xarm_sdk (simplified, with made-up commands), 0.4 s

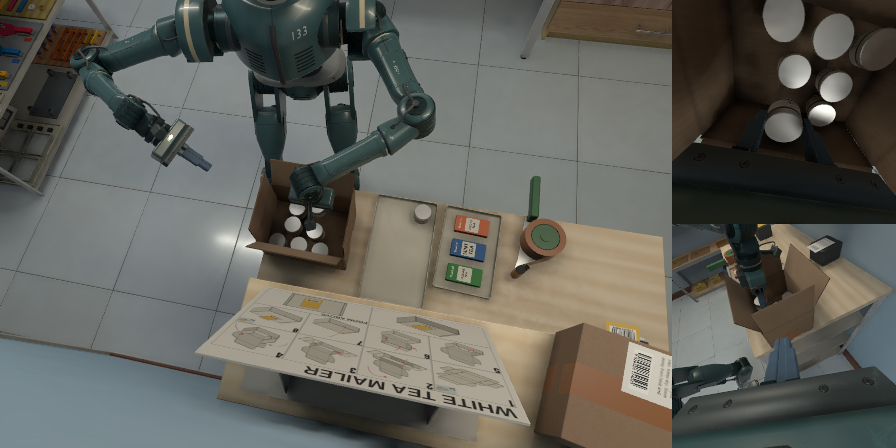R 408 -185 248, 36 72 -59, 89 -45 0, 0. L 459 87 100, -14 3 -99, -20 -98 0, 46. Base. Camera 947 227 1228, -36 -7 -93, -2 100 -7
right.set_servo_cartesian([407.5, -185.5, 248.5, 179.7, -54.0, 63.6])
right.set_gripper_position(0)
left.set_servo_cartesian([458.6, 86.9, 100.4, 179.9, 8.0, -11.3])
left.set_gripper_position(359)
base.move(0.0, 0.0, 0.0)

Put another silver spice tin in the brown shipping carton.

right.set_servo_cartesian([407.2, -185.8, 248.3, 179.6, -54.0, 63.7])
right.set_gripper_position(24)
left.set_servo_cartesian([454.7, 84.8, 47.4, 179.9, 7.8, -11.3])
left.set_gripper_position(284)
base.move(0.0, -0.1, 0.0)
